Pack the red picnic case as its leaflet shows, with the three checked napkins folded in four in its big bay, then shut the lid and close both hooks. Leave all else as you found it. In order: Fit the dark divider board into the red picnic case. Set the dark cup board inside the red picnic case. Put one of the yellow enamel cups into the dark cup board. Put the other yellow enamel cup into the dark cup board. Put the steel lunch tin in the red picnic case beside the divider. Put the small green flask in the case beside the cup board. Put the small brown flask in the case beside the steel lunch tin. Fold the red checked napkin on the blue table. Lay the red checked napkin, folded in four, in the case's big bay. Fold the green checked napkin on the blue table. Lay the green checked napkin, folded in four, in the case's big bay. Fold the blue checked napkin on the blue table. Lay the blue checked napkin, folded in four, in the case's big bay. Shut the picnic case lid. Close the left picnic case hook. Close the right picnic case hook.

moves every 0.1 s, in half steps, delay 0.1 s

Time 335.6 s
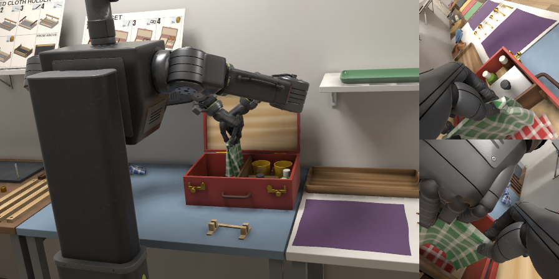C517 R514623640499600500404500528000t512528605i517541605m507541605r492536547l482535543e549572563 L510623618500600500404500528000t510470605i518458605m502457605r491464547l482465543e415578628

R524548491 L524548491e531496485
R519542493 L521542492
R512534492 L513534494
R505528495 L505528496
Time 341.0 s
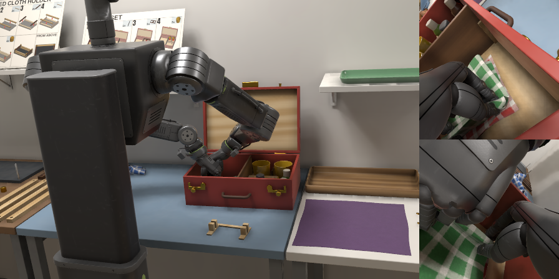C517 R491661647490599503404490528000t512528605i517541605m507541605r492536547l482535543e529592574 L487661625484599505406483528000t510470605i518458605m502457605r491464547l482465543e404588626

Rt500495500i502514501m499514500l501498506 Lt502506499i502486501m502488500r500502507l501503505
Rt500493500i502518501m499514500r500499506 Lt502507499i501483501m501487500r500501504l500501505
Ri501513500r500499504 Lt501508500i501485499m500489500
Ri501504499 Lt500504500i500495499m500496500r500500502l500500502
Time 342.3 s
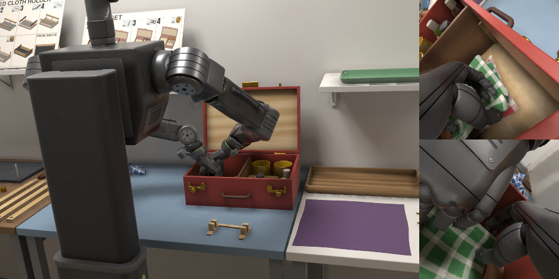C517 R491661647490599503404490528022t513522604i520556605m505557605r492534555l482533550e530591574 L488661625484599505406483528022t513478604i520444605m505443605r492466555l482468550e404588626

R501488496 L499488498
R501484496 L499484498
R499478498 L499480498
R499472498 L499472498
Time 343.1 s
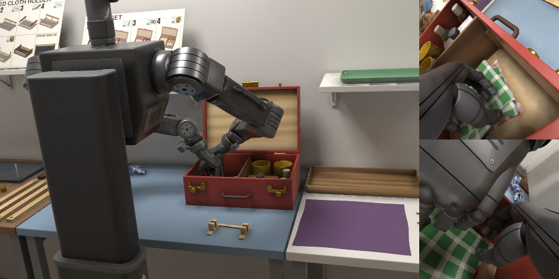C517 R492653646490599503404490528022t513522604i520556605m505557605r492534555l482533550e534588572 L488654625484599505405483528022t513478604i520444605m505443605r492466555l482468550e403585629

R505428495 L503428495
R505426495 L503426495
R505426496 L503426497e502462520
R501432498 L503432497
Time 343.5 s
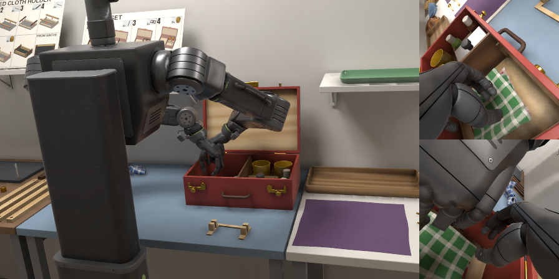C517 R493643646490599503404490528022t513522604i520556605m505557605r492534555l482533550e539583571 L489643624484599505405483528022t513478604i520444605m505443605r492466555l482468550e402580632

R501442498 L501442498
R499454498 L501454498
R499466498 L499468498
L498480499
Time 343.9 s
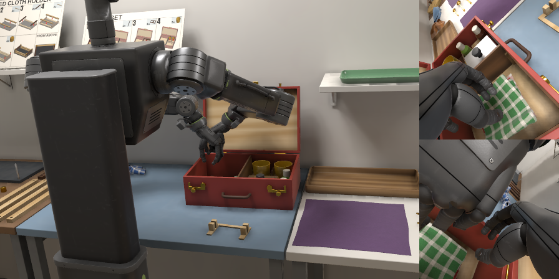C517 R494634646490599503404490528022t513522604i520556605m505557605r492534555l482533550e541580571 L490634624484599505406483528022t513478604i520444605m505443605r492466555l482468550e402576634

hold
hold
hold
R498498499
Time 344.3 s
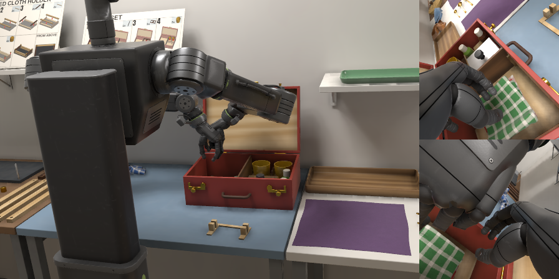C517 R494632646490599503404490528022t513522604i520556605m505557605r492534555l482533550e541580571 L490633624484599505406483528022t513478604i520444605m505443605r492466555l482468550e402575634

hold
B499501500
B495507500
B488519500
B480532499
B472542499
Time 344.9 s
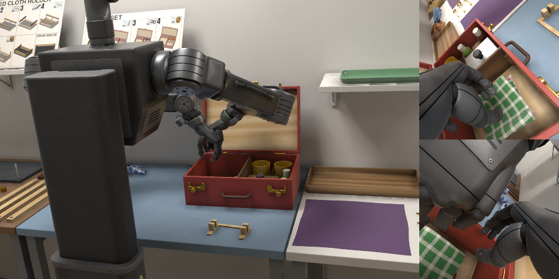C517 R490633645489599503405489528022t513522604i520556605m505557605r492534555l482533550e534579569 L486633623483598505406482528022t513478604i520444605m505443605r492466555l482468550e394575632

B468549499
B467550500
B470547499
B474539499
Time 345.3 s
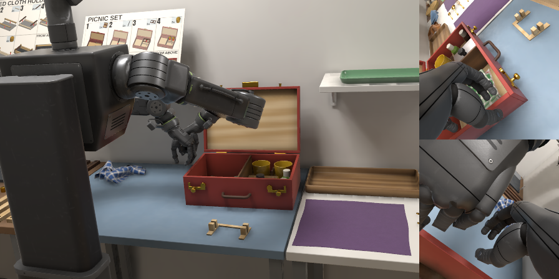C517 R465632638491600503404490528022t513522604i520556605m505557605r492534555l482533550e511580562 L461632616484599505405483528022t513478604i520444605m505443605r492466555l482468550e371575626

B482528499
B491514500
hold
hold
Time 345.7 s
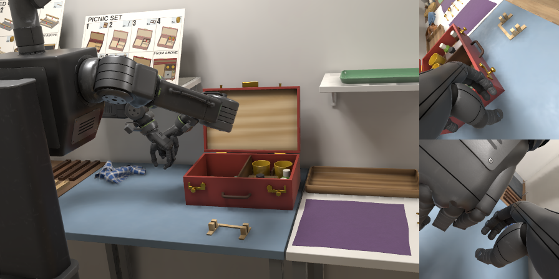C517 R453632635491600503404490528022t513522604i520556605m505557605r492534555l482533550e502580560 L449632613484599505406483528022t513478604i520444605m505443605r492466555l482468550e363575623

hold
hold
hold
hold
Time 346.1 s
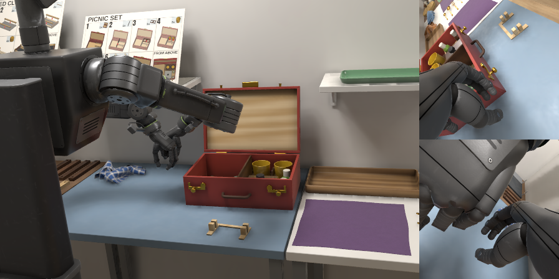C517 R455633635490599503405490528022t513522604i520556605m505557605r492534555l482533550e502580560 L451633613483598505406483528022t513478604i520444605m505443605r492466555l482468550e363575623

L498498499
hold
hold
hold
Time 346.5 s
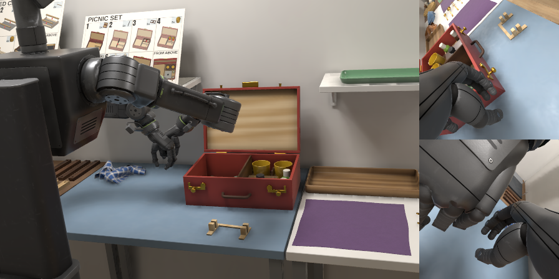C517 R455633635490599503405490528022t513522604i520556605m505557605r492534555l482533550e502580560 L451633613483599505406483528022t513478604i520444605m505443605r492466555l482468550e363575623

hold
L487498499t500502500i500498500m500498500
L476500503499498498500t500507500i500493500m500493500
L453502509499494498500t500512500i500488500m500488500
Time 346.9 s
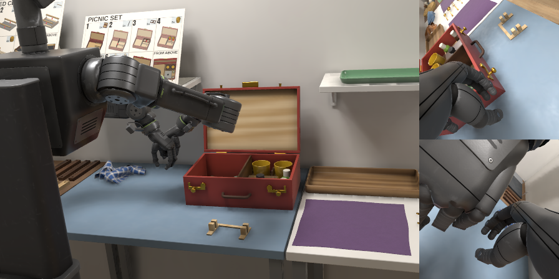C517 R455632635490599503405490528022t513522604i520556605m505557605r492534555l482533550e502580560 L450633613484599505406483528024t512479604i520443605m505442605r492466555l482468550e362575624

L429504514499492496500
L406506520499490496500t500506500
L391506525498488494500
R498498494500502500500 L383510535498484494500
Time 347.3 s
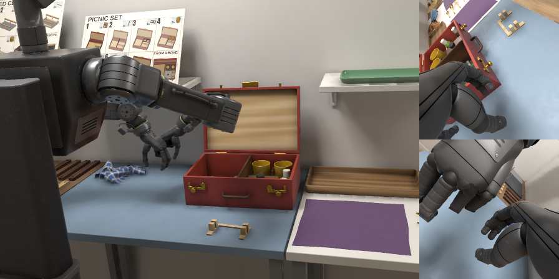C517 R455632635490599503405490528022t513522604i520556605m505557605r492534555l482533550e502580560 L440633616485599504404485524045t512490604i520432605m505431605r492466555l482468550e349576625

R501498487501508502500 L385514543498482494500
R505496474502514506500 L392520558498478494500e390494492
R510496462504522507500 L402524571500476494500
R514496448505530511500 L416530584500474494500
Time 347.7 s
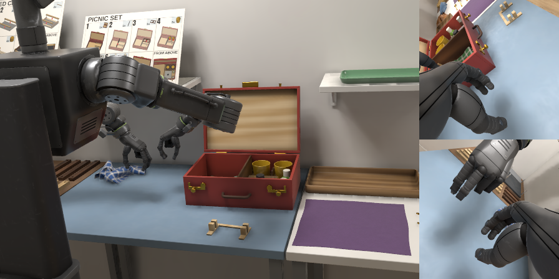C517 R455632633489599504406488532022t513522604i520556605m505557605r492534555l482533550e505580555 L423636623489599502402489515046t512490604i520432605m505431605r492466555l482468550e331576624

R516498437508536512500 L427532594500474494500
R514498432508538514500 L437534599500472494500
R510500426510538514500 L440536604502472493500
R508502427510538514500 L445536605502470493500
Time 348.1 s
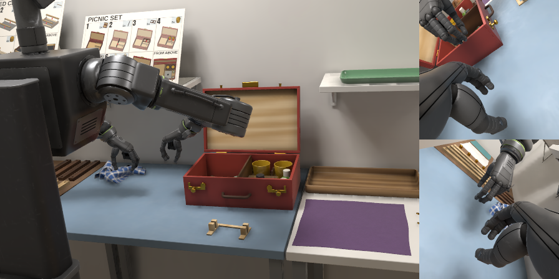C517 R457632624484598510414481548022t513522604i520556605m505557605r492534555l482533550e511579541 L412641637492600500400492501046t512490604i520432605m505431605r492466555l482468550e322577622

R506502426510538514500 L445536607502470493500
R505502424513538515500 L446536609502470493500
R503502424513538515500 L447538606502470493500
R503502429512536513500 L451534599502472493500
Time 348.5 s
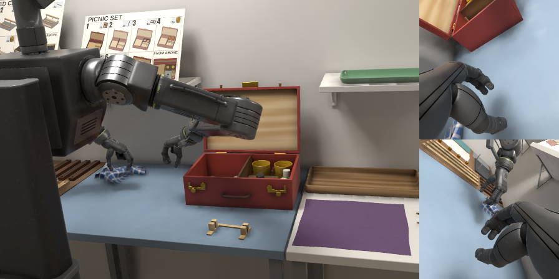C517 R459633613480596520428472563022t513522604i520556605m505557605r492534555l482533550e515575525 L404647654496600499401496485046t512490604i520432605m505431605r492466555l482468550e320578620

R503502437510532514500 L456530587502476493500
R500502450507524510500 L465524568503482495500
R500500465507516509500 L474516549501486496500
L485508527
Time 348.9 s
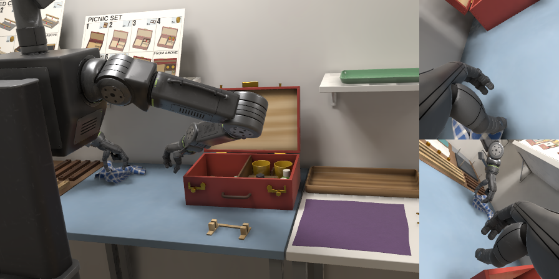C517 R459633604478593528441464573022t513522604i520556605m505557605r492534555l482533550e517570516 L398651667499600500404499473046t512490604i520432605m505431605r492466555l482468550e322581620

R497498488
R496498495500502500500 L497500503502498499500
hold
hold
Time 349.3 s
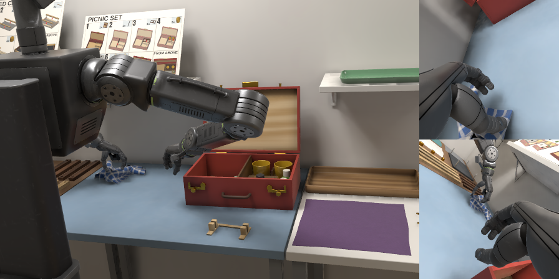C517 R459633603477593530444462574022t513522604i520556605m505557605r492534555l482533550e517570515 L397652670500600500405500470046t512490604i520432605m505431605r492466555l482468550e322581620

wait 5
L499500498
hold
hold
L499498498
hold
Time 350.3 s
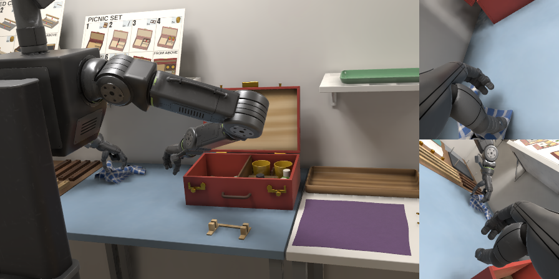C517 R459633603478593530444463574022t513522604i520556605m505557605r492534555l482533550e517570515 L397652670500600500405500470046t512490604i520432605m505431605r492466555l482468550e322581620

hold
L499498498502498499500t500494500i500506500m500505500
L498500499503494497500t500489500i500511500m500511500e496494501
L497502497505488495500t500496500i500501500m500501500
L495504495508482492500t501489499i500504500m500504499r500500499l500499499
L493506491511474488500t500498500i500504500m500504500r500500501l500500501
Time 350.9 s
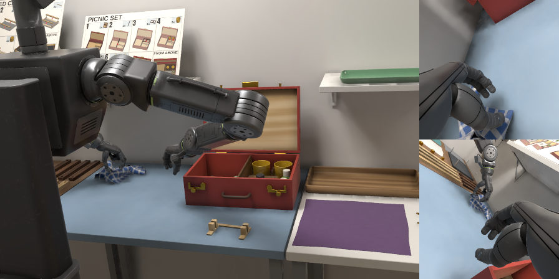C517 R459633603478593530444463574022t513522604i520556605m505557605r492534555l482533550e517570515 L397653670502600502406502467033t512483604i520437605m505437605r492466555l482467550e320580619

L491506490513470488500t500497500i500505500m500505500
L493506490515468485500t500501500i500501500m500499500
L493506490514468484500t501491498i500503499m500503499r500500499l501500499
L493506490514466484500t500499500i500501500m500502500r500501500l501500500
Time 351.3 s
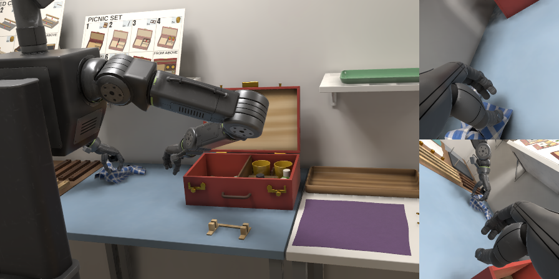C517 R459633603478593530444463574022t513522604i520556605m505557605r492534555l482533550e517570515 L396654669507599509412510453026t513479604i520442605m505440605r492466556l482468550e316583616

L493508490516466483500t500495499i500503499m500504499r500500499l500500499
L493508491516466483500t499504501i500499501m500500501r500500501l500499500
L492508492517464485500
L492508492517464485500
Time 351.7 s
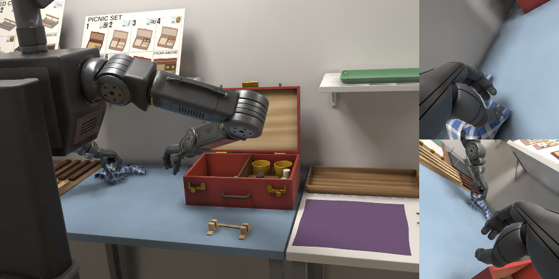C517 R459633603478593530444463574022t513522604i520556605m505557605r492534555l482533550e517570515 L395655668513597518423522440021t513476604i520443605m505443605r492466555l482467550e313593607

L492508492517464485500
L490508493517464485500l500501500
L490508493517464485500r500500499
L492508492517464485500
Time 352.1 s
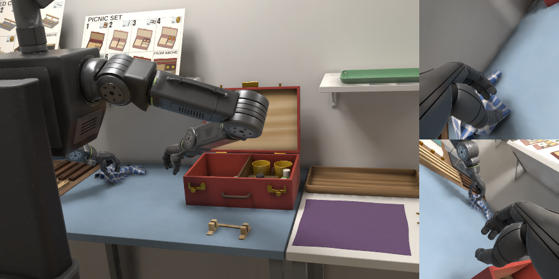C517 R459633603478593530444463574022t513522604i520556605m505557605r492534555l482533550e517570515 L395656668517594529438533429024t512479604i520442606m505442605r492466556l482467550e314604595

L492508492517466485500
L492510492517466485500
L492510492517466487500
L492512494517464487500
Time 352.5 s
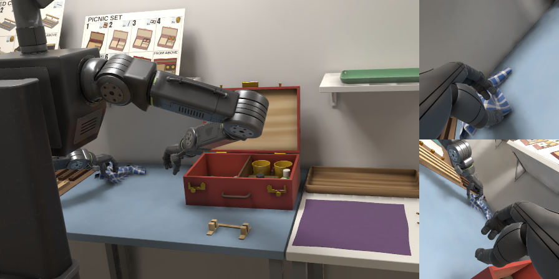C517 R459633603478593530444463574022t513522604i520556605m505557605r492534555l482533550e517570515 L394657667518590539455543422024t512479604i520442606m505442605r492466555l482468550e321614581

L493514496517464487500
L492520500518464489500e595538419
L492524502518464491500e597528433
L493528506519466493500e592518451
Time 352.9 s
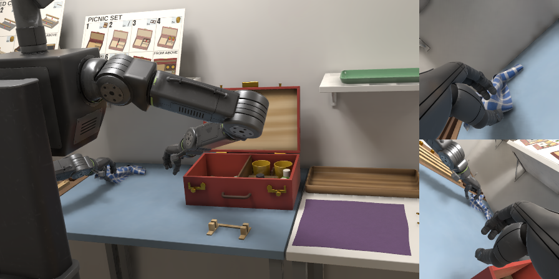C517 R459633603478593530444463574022t513522604i520556605m505557605r492534555l482533550e517570515 L392659667516585550473553419024t512479604i520442606m505442605r492466555l482468550e334620568

R498500499 L496528507517470495500e579510471
L500522506513478496500e556504491
L500514506510486499500e532500501
L501506504506492500500e514500506
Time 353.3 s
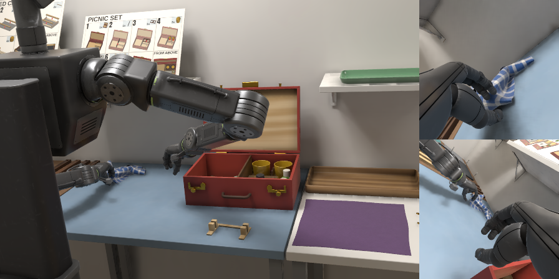C517 R460633603478593530444463574022t513522604i520556605m505557605r492534555l482533550e516570515 L391664669510580560488560421024t512479604i520442606m505442605r492466555l482468550e343621565

hold
hold
hold
hold
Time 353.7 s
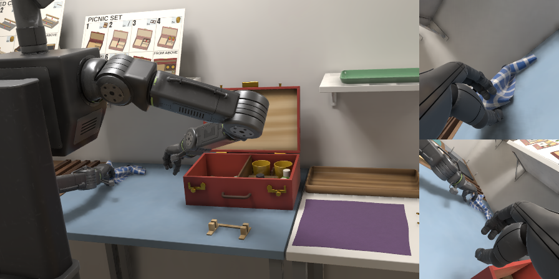C517 R459633603478593530444463574022t513522604i520556605m505557605r492534555l482533550e516570515 L391664669508579561489562422024t512479604i520442606m505442605r492466555l482468550e344621565

L500500500498500499500t500503500i500498500m500498500
L500500500494502500500t500504500i500496500m500496500e491498511
L501500504488502501500t500505500e481496522
L502500506480504504500e469492536
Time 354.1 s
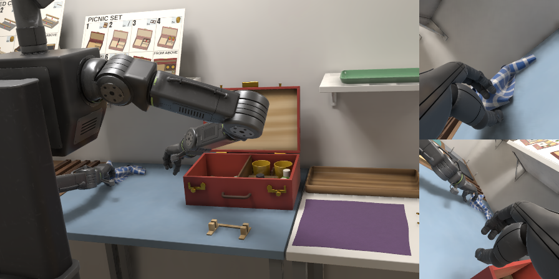C517 R459633603478593530444463574022t513522604i520556605m505557605r492534555l482533550e516570515 L392664669508580559489560420028t512480604i520439606m505439605r492466555l482468550e343621566

L502502508474504505500t501505501
L505502509468506505500t501505501
L505504509464506506500t501505501
L507504510464508506500
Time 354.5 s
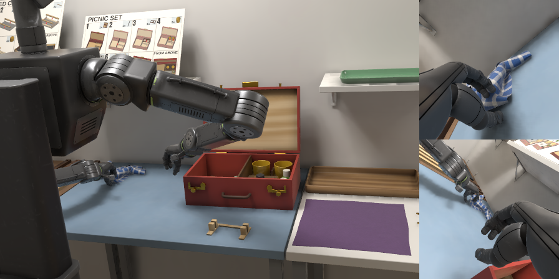C517 R459633603478593530444463574022t513522604i520556605m505557605r492534555l482533550e516570515 L392664671507588546486547413030t512481604i520438606m505438606r492466555l482468550e339620573

L507504510462508507500t502506501
L507504510464508506500
L507504509466506505500
L507504509470506504500t503506501
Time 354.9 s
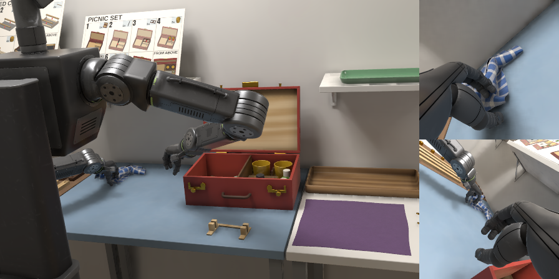C517 R459633603478593530444463574022t513522604i520556605m505557605r492534555l482533550e516570515 L393665672505596529481529406031t511482605i520438606m505438606r492466555l482468550e336617582

L505504505476504503500
L503504503482504503500t503505500
L501502502490502501500
hold
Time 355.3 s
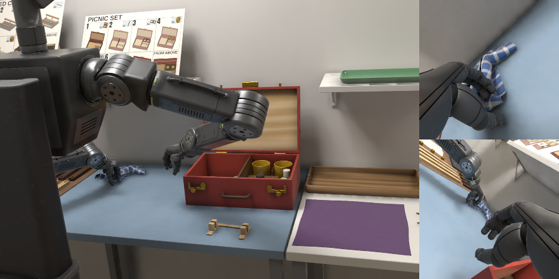C517 R459633603478593530444463574022t513522604i520556605m505557605r492534555l482533550e516570515 L394666672504598517478518404033t513484604i520438606m505438606r492466555l482468550e336615587

Lt502503500
hold
Lt501501501
hold
Lt500499500i500504500m500503500
Lt499494500i500506500m500506500
Li500506500
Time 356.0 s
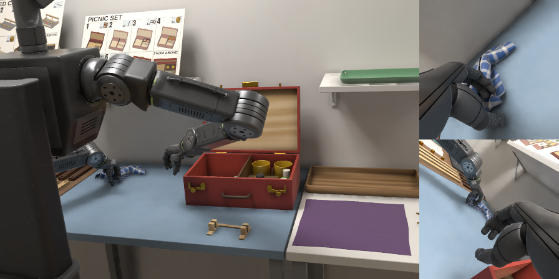C517 R459633603478593530444463574022t513522604i520556605m505557605r492534555l482533550e516570515 L394666672504599517478517404032t513485605i520440606m505440606r492466555l482468550e336614588

Lt499494500i500507500m500506500
Lt500494500i500507500m500506500
Lt500494500i500507500m500506500
L498500499t500494500i500507500m500506500
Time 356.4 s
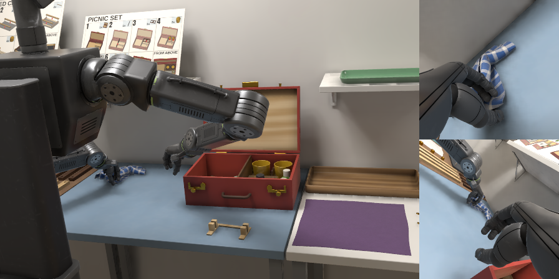C517 R459633603478593530444463574022t513522604i520556605m505557605r492534555l482533550e516570515 L394666672504599517478517404015t513477605i520450606m505449606r492466555l482468550e337614588

Lt500494500i500507500m500506500
Lt500494499i500507499m500506499
Lt500494499i500508498m500506499
Lt500494500m500506500
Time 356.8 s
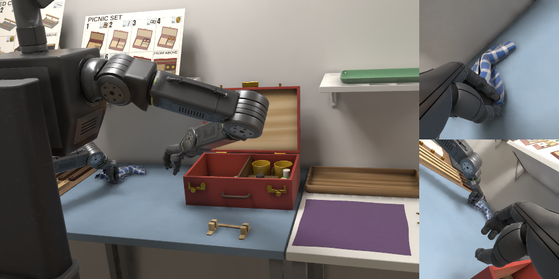C517 R459633603478593530444463574022t513522604i520556605m505557605r492534555l482533550e516570515 L394666672504598517478517404002t513471605i520457606m505455605r492466555l482468550e337615587

hold
Lt500494500m500505500
Lt500491499
Lt500490499
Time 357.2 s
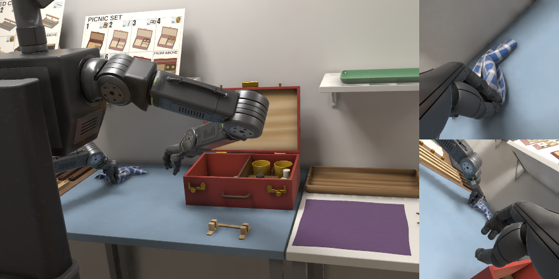C517 R459633603478593530444463574022t513522604i520556605m505557605r492534555l482533550e516570515 L394666672504598517478517404000t512469606i521459605m506459606r492466555l482468550e336615587

Lt501489497i498505498m499505497
Lt502482493i496509496m499509495r500500498l500499498
Lt503473489i495512495m498512493l501500498
Lt503473488m498512493r500500497l501500498
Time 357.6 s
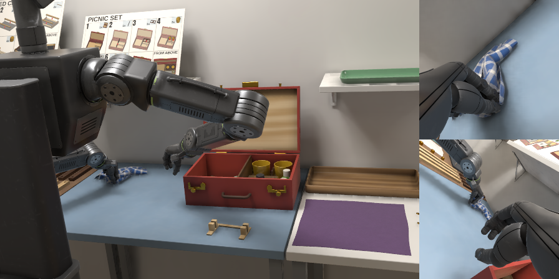C517 R459633603478593530444463574022t513522604i520556605m505557605r492534555l482533550e516570515 L394666672504598517478517404000t512466606i521459605m506461606r492466554l482467549e336615587

Lt503474489i496513494m497510494l501499498
Li497514494r500500498l501500498
Lr500500498l500500498
L499494498r500500498l500500498
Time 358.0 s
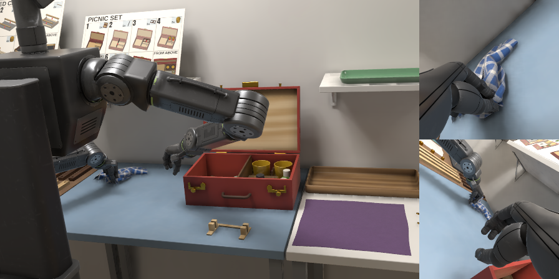C517 R459633603478593530444463574022t513522604i520556605m505557605r492534555l482533550e516570515 L394666672504598517478517404000t512465606i521459605m505462605r492466552l483467546e336615587

L501484496500504500500m498509494r500500498
L501464489502508499500i494511495r500500498l500499498
L501446483502512499500r500499498
L502426477504518499500e454490507
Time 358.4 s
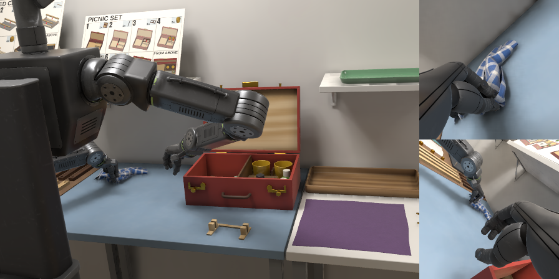C517 R459633603478593530444463574022t513522604i520556605m505557605r492534555l482533550e516570515 L395662671505598517475518405000t513464605i522460605m505463605r492466549l482466544e334614587

L505410474506522498500l500499499e446486509
L508402469505526496500r500499499
L511400466507526496500
L510424470505522496500
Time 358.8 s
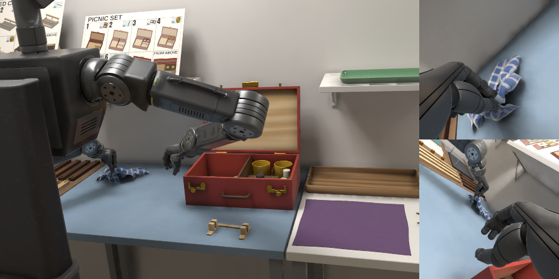C517 R459633603478593530444463574022t513522604i520556605m505557605r492534555l482533550e517570515 L396648667508598520464521409000t513464605i522460605m505463605r492465548l482465543e326612589

L507452479r499499499
hold
hold
hold
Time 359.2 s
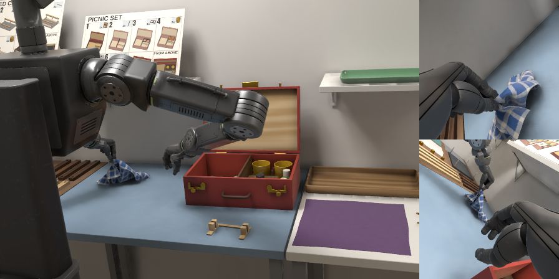C517 R459633603478593530444463574022t513522604i520556605m505557605r492534555l482533550e517570515 L397642665510597521459523412000t513464605i522460605m505463605r491464547l482465543e323611589

hold
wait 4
R498494501499502502500t500498500i500502500m500502500 L499494496499502498500
R497490503495504505500t500492500i500508500m500507500 L500486494499502496500
R494480510490508509500 L504470486500506494500
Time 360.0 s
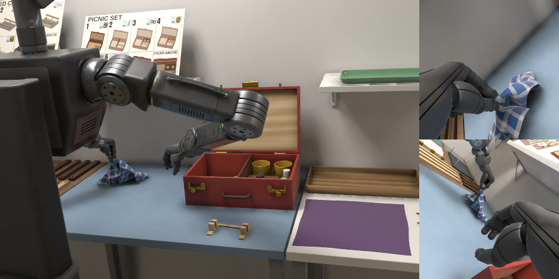C517 R459633603477593530444463574024t513521605i520558605m505558605r492534555l482533550e517570515 L397642665510597520459523412000t513464605i522460605m505463605r491464547l482465543e323611589

R492470517485512515500i500505500 L507458479502508491500
R490462522481516520500 L509442473501510489500
R489454526477520523500 L512434468500512485500
R487452529474520526500 L513426465500514485500
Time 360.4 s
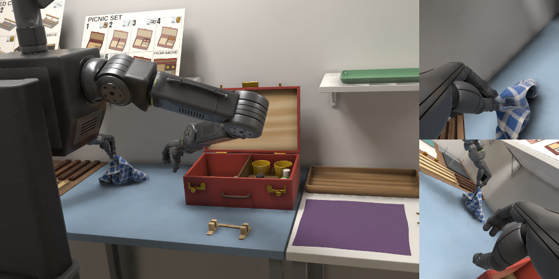C517 R458629605472593524452465580036t512515604i520564605m505564605r492534555l482533550e516571516 L399635662515597520456525414000t513464605i522460605m505463605r491464547l482465543e320610589

R488448530475522528500 L515424465500514485500
R488446530475522528500 L515422465500514485500
R487446529475522530500 L517422464499514484500
R486444531477524529500 L517422464499514484500
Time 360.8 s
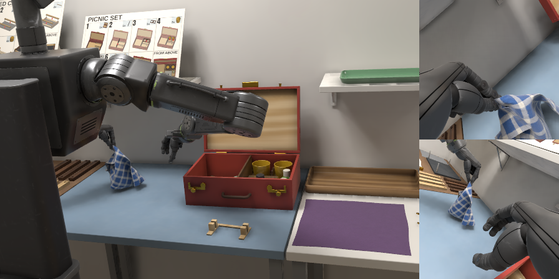C517 R456621610460591515467471590037t513514604i520564605m505564605r492534555l482533550e516572519 L401624657524595519452529417000t512464605i522461605m505463605r491464547l482465543e318609590

R484444532478524531500 L517422464499514484500
R482442532480524531500e497504528 L517422466499512484500
R480442533482524532500 L517422466499512484500
R478440533484524532500 L518422468499510484500
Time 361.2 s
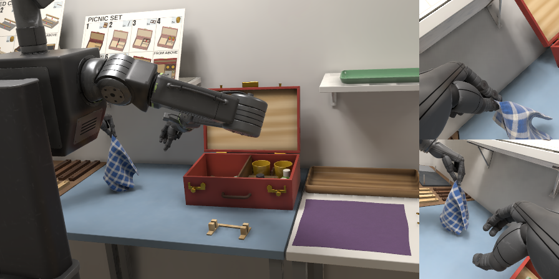C517 R454612615447584510483478596037t513514604i520564605m505564605r492534555l482533550e516573523 L405612651534593517449533420000t512464605i522461605m505463605r491464547l482465543e317607592

R476438534485526533500 L518422468498510484500
R476438534486526533500 L520422469498510486500
R477436536486526533500 L520422469498510486500
R474438534488526532500 L520422469498510486500e513486530
